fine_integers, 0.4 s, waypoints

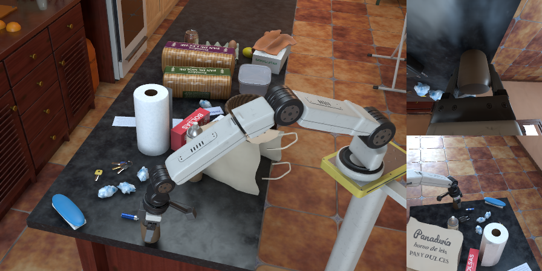R 720 -165 30, 19 -10 -98, 50 87 1, 50. Camera 1001 512 929, -43 -66 -62, -85 53 3
72043,-16508,3042,7542,28360,-721,4964

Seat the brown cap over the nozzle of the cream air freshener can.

71947,-16469,3440,7531,28354,-714,4374
